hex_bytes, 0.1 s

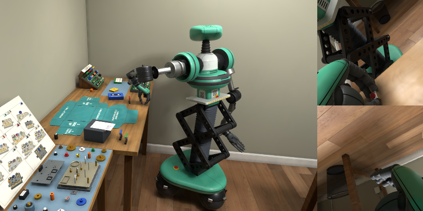R 742 1095 1723, 39 1 -92, 61 75 26, 96, tips 15 -12 123, 21 106 124, 4 106 125, -13 107 122, -28 104 102. L -55 730 1675, 0 100 -1, -98 0 19, 9, tips 16 -33 124, 23 -58 125, 6 -56 125, -10 -40 63, -21 -39 57. Base. Camera 1546, 3 41 91, 100 -7 0

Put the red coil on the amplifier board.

8008008008008008000008008008008008008008008008008008008008008008008018027EB800800800FFF8008008008008008008008008008018017E2800800800800800800
